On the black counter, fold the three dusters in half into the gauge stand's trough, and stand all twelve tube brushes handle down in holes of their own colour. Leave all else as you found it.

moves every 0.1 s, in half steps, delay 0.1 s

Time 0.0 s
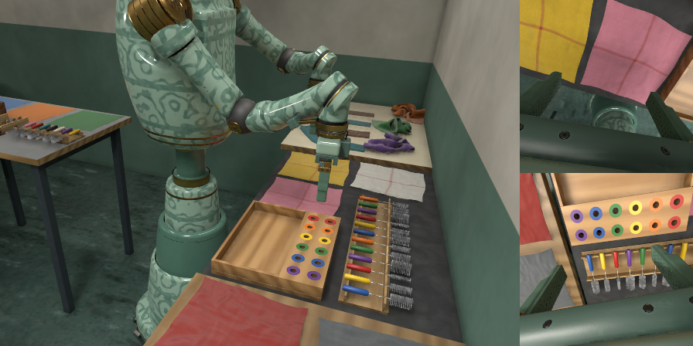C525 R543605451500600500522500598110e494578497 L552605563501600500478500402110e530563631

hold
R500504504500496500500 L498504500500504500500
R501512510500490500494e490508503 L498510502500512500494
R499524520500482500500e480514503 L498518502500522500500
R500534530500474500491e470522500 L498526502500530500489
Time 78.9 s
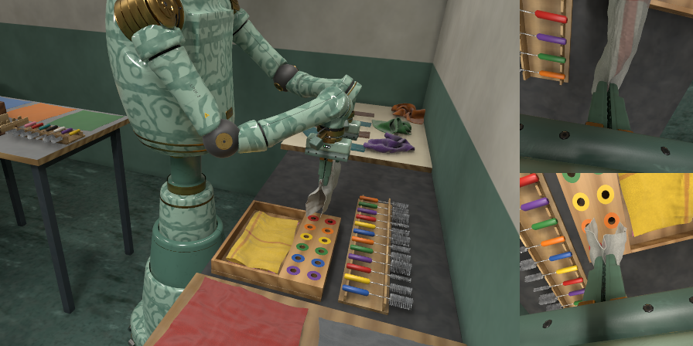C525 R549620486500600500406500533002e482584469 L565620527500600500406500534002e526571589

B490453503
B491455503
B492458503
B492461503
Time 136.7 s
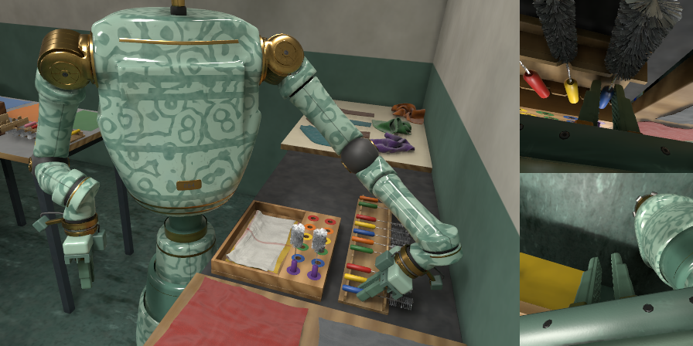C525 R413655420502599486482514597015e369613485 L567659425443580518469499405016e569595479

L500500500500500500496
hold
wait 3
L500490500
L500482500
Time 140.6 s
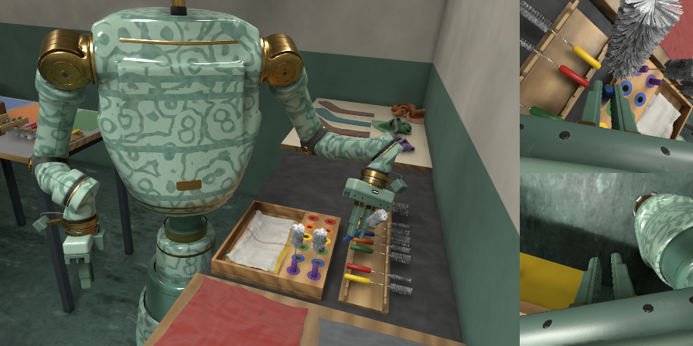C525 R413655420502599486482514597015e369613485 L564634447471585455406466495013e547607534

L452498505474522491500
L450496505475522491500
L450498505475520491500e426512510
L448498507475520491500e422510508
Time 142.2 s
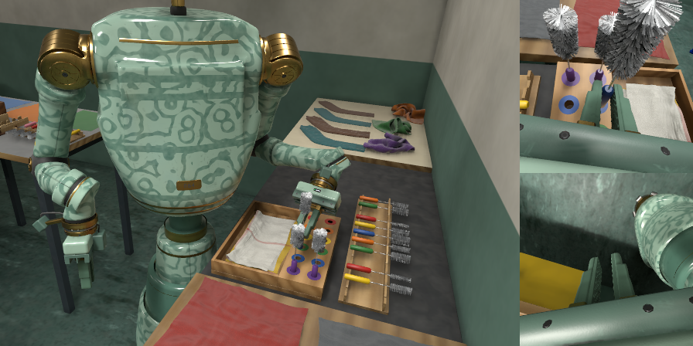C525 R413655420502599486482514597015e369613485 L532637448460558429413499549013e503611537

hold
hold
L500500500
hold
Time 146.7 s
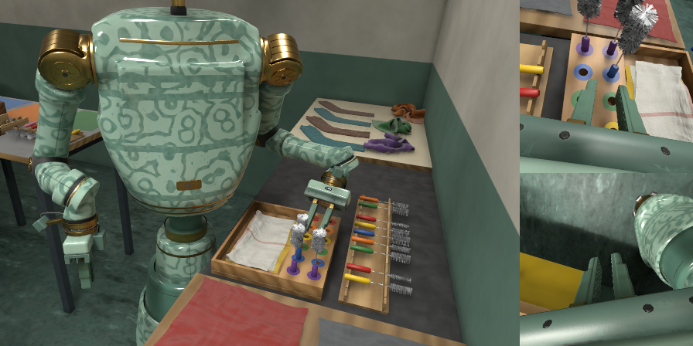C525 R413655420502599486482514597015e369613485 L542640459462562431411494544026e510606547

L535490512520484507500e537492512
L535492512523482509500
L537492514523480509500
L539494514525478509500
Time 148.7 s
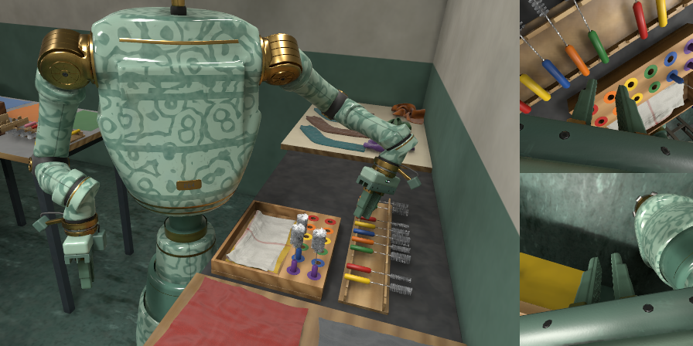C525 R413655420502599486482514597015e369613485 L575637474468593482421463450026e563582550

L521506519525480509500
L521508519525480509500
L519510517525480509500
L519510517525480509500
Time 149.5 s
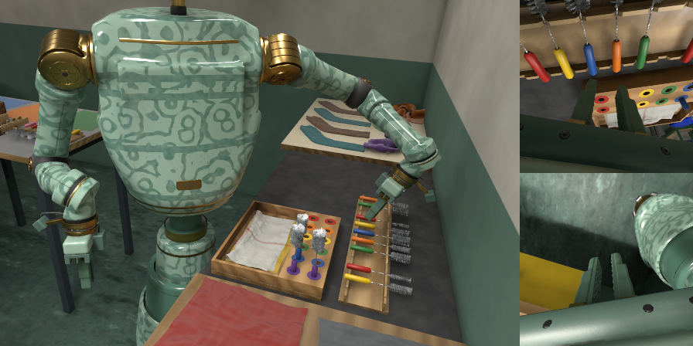C525 R413655420502599486482514597015e369613485 L584641482455589506448479417026e578570541

L511514511520482507500
L509516510518484507500
L506516508516486505500
L504516506516488505500
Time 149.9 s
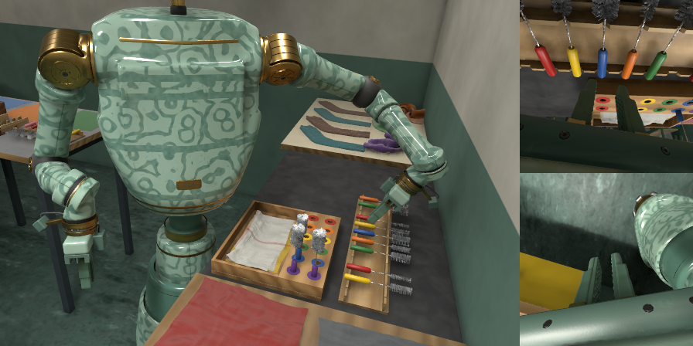C525 R413655420502599486482514597015e369613485 L586645484449585512459489409026e582567536

L502516506514490505500
L500520504512490503500
L500524502510490503500
L500526502506494504500
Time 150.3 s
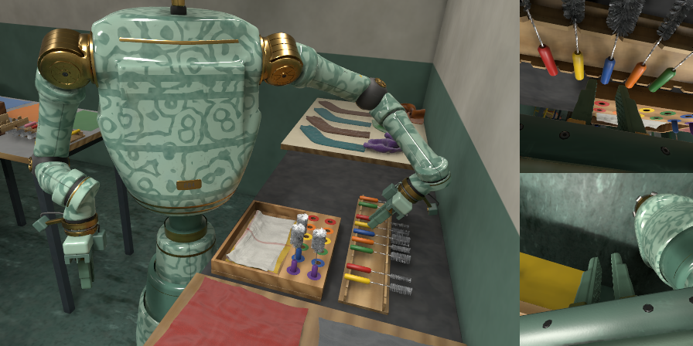C525 R413655420502599486482514597015e369613485 L586648485445582517466496406026e584567530

L500526502504496502500
L500524500
L500524500
L498522500
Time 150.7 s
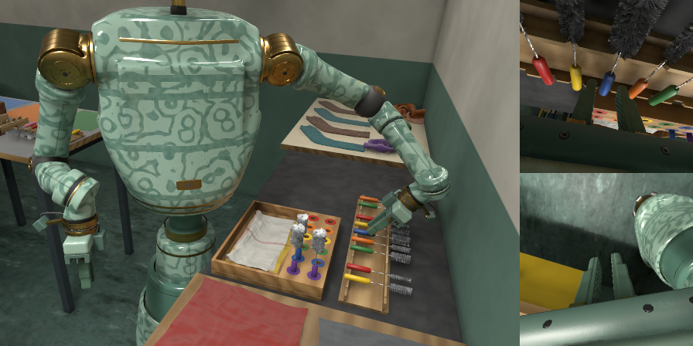C525 R413655420502599486482514597015e369613485 L586655485443580518469499405026e583572527

L498520500
L500514500
L500510500
hold
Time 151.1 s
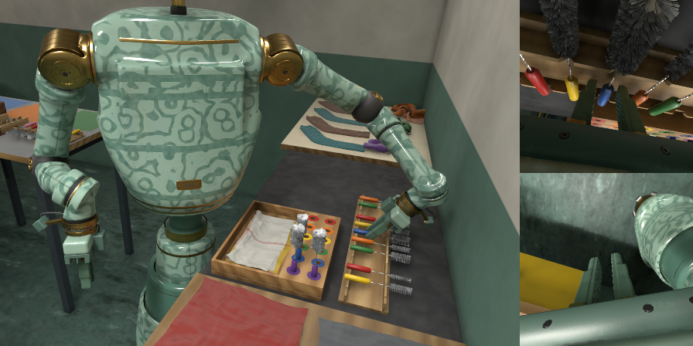C525 R413655420502599486482514597015e369613485 L586658485443580518469499405026e582576526

hold
hold
L500498500500500500495
hold
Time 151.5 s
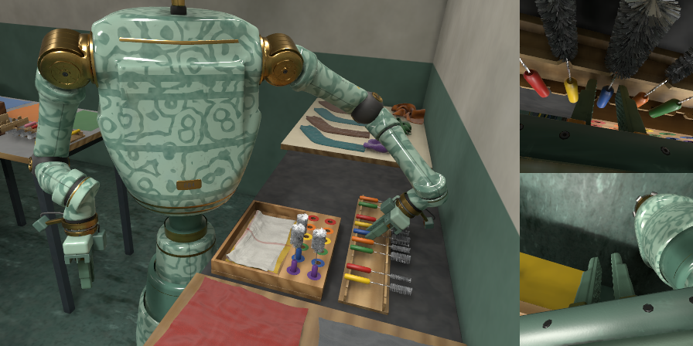C525 R413655420502599486482514597015e369613485 L586659485443581518469499405026e582576526

L500500500500500500495
hold
L500500500500500500495
hold
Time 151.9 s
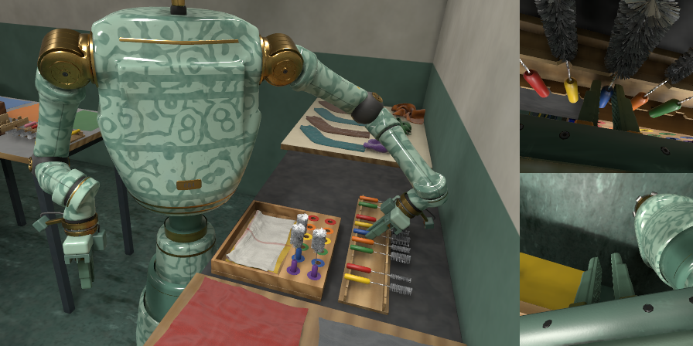C525 R413655420502599486482514597015e369613485 L586659485443581518469499405013e582576526

L500498502500500500496
hold
L500500500
hold
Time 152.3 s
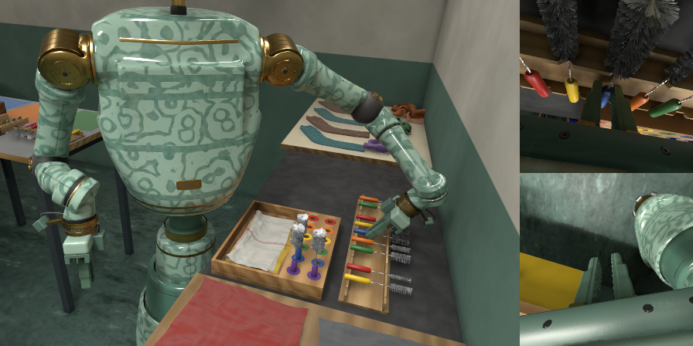C525 R413655420502599486482514597015e369613485 L586659485443581518469499405013e582576526

hold
hold
L500492500
L500482500
L498472500
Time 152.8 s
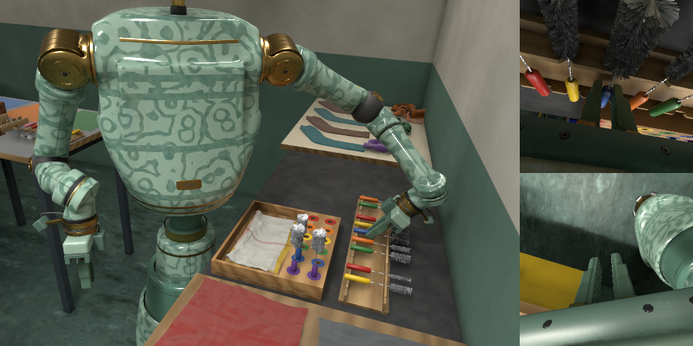C525 R413655420502599486482514597015e369613485 L586658485443581518469499405013e582576526

L498468500
L500468500
L500472498
L498476498498502500500
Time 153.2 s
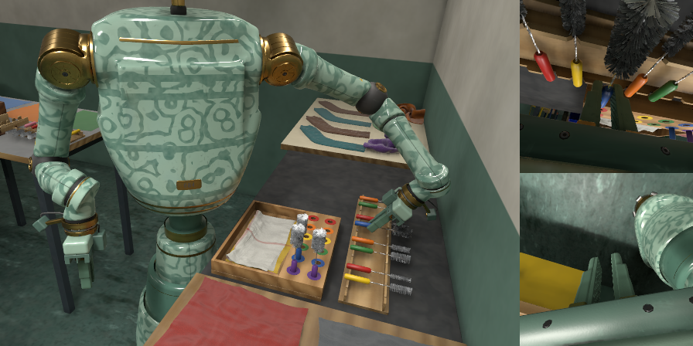C525 R413655420502599486482514597015e369613485 L586652485444581517469499405013e584570528

L498476496496504498500
L496478494492508496500
L493480490488510497500
L491482488486512495500
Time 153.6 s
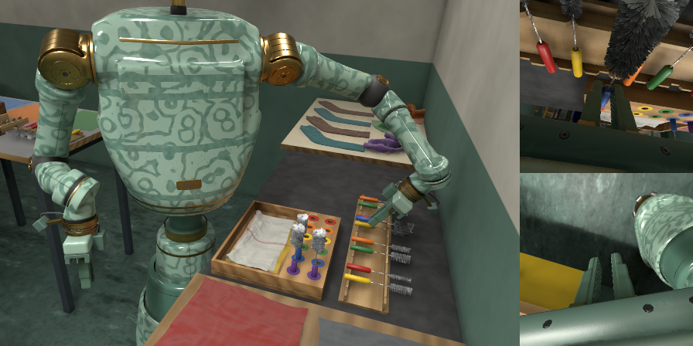C525 R413655420502599486482514597015e369613485 L586647484446583516465496406013e585565529

L491482486484514495500
L489482485482516493500e485512527
L489482483480516493500
L487482483477518491500
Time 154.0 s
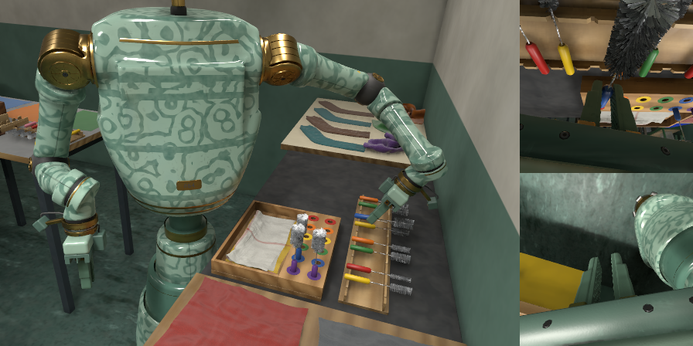C525 R413655420502599486482514597015e369613485 L584643481452587511455486412013e583565534

L487484481475520491500
L487484479474522491500
L487486477471522490500
L485486475471522490500
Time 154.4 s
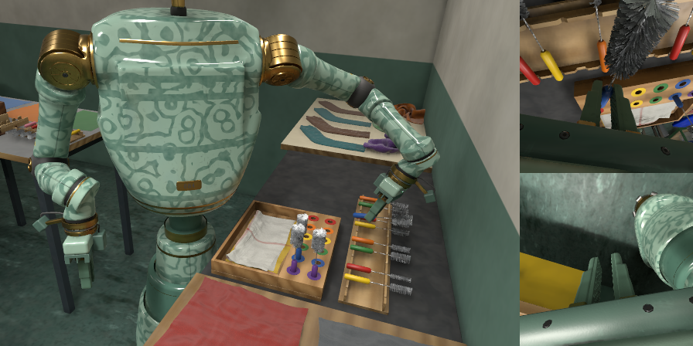C525 R413655420502599486482514597015e369613484 L581639477459591501441474423013e579569540

L483486475471524490500
L483488475471524490500
L481490475471524490500
L481490475471524490500
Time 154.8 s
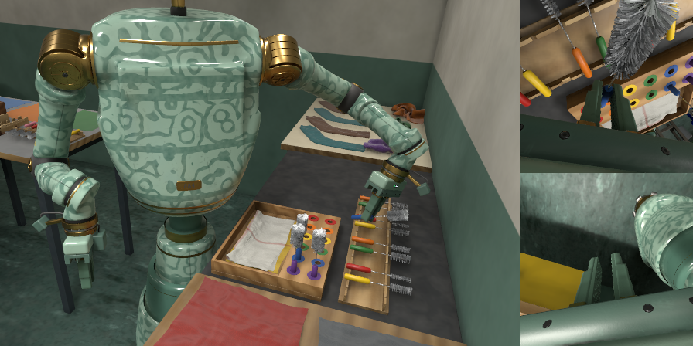C525 R413655420502599486482514597015e369613484 L578637472465593489428466439013e573575545

L481492475472522492500
L481492477472522492500e460540510
L481494477473522489500e460540508
L481496479475520489500e462536506
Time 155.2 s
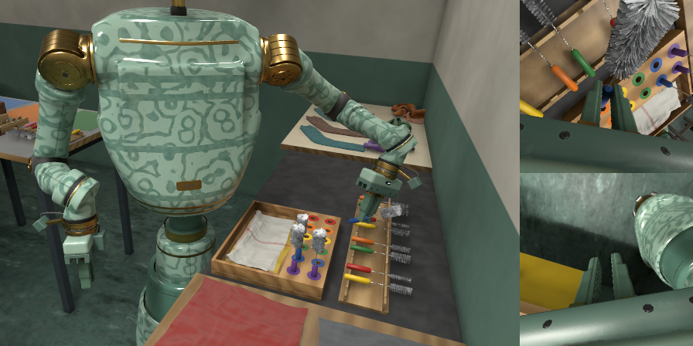C525 R413655420502599486482514597015e369613484 L574635466470592474415461463013e565582548

L481496479475518491500
L481496479475518491500
L479498479477520491500
L475500481477520491500
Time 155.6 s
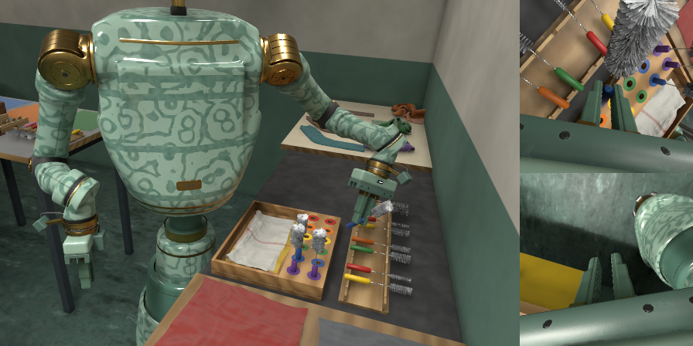C525 R413655420502599486482514597015e369613485 L570634461472588462409463482013e557589549

L473498479475520491500
L471498480474520491500
L469498480474520491500e450534497
L467498482474522491500e448534495
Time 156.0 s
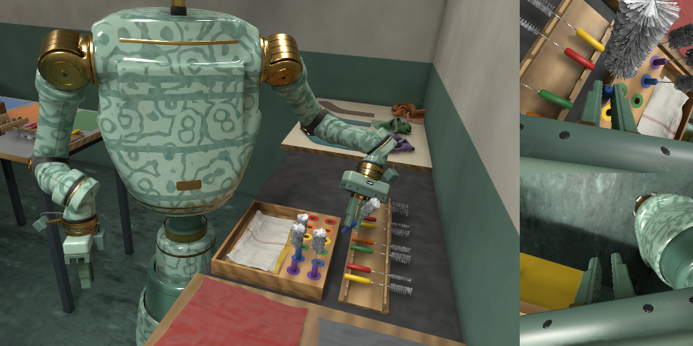C525 R413655420502599486482514597015e369613485 L564634457471582450405468503013e549595549

L467496480473522489500
L467498480475520489500
L467498482475520491500
L467498482478520493500
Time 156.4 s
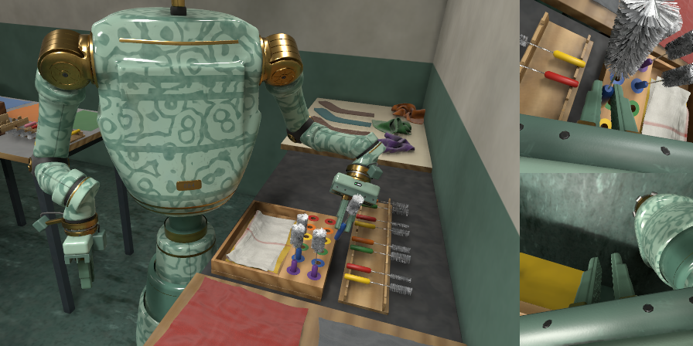C525 R413655420502599486482514597015e369613485 L558634453469575441405477521013e539602548

L467498482478518493500
L471498484480516493500
L473500485482514493500e465516488
L475500485484514493500
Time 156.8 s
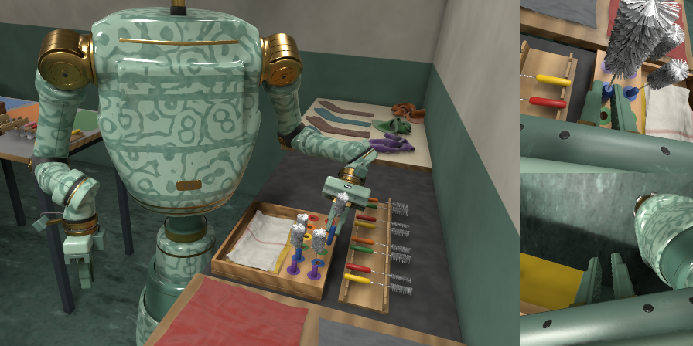C525 R413655420502599486482514597015e369613485 L550633449464566433408489538013e532605546

L477500485486512495500
L481504487488510497500
L485508489490508497500
L487516489492506496500
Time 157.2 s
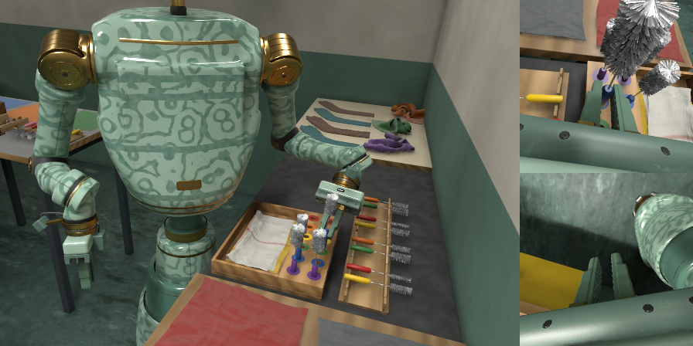C525 R413655420502599486482514597015e369613485 L546634446461560430412497546013e526608544

L489522489494504496500
L492522492496504498500
L494516496
hold
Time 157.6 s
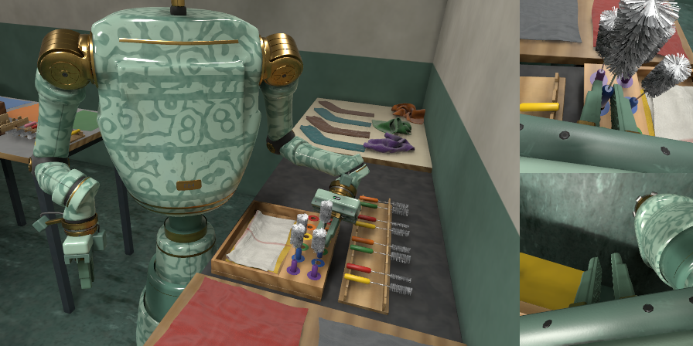C525 R413655420502599486482514597015e369613485 L544638443460558429413500549013e523610541

L500502500
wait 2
L500502500
L500506500
L500510500e492504492
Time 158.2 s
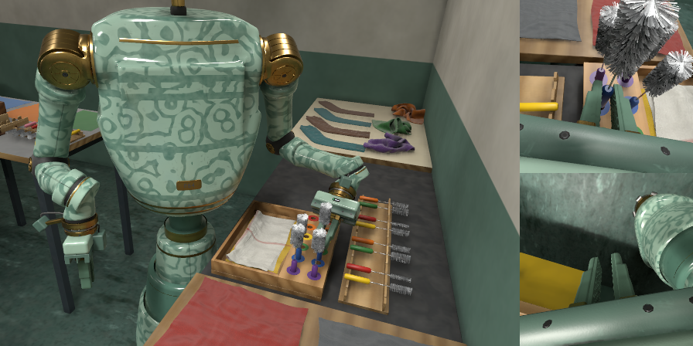C525 R413655420502599486482514597015e369613485 L544639443460558429413500550013e523610541

L500512500e490506493
L500514500
L500516500
L500518500
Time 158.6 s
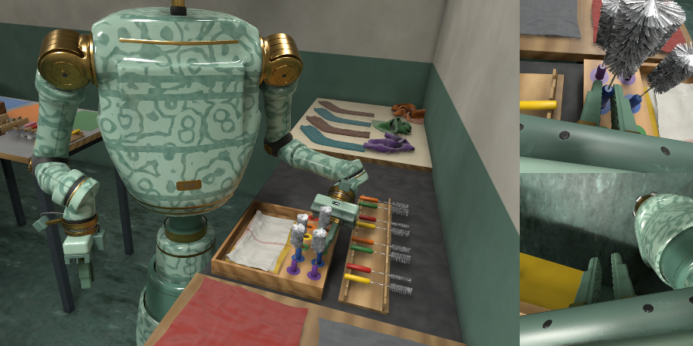C525 R413655420502599486482514597015e369613485 L544642443460558429413500550013e521611539

L500518502
L500518502
L500520502
L500518500
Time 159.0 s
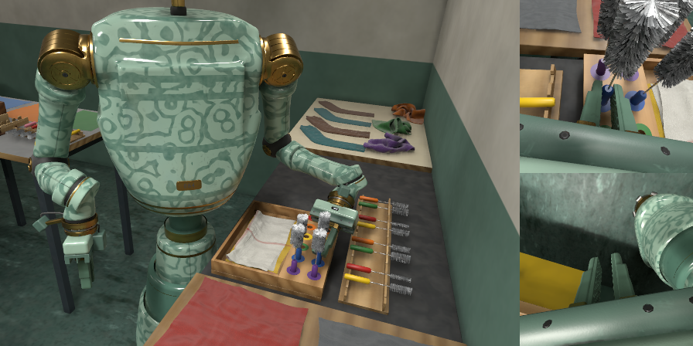C525 R413655420502599486482514597015e369613485 L544646443460558429413500550013e520612538

L500512500
hold
hold
hold
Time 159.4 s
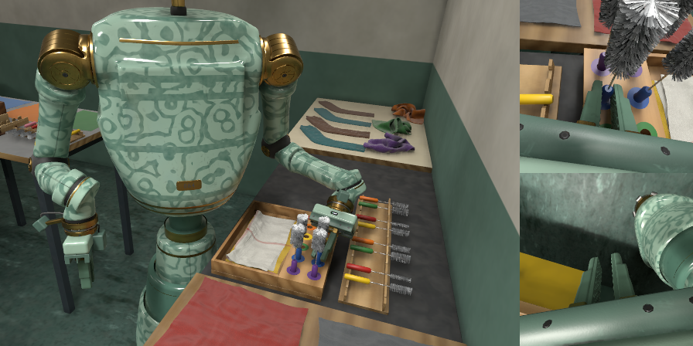C525 R413655420502599486482514597015e369613485 L544649443460558429413500550013e519612538

L500500502500500500513
hold
hold
hold
hold
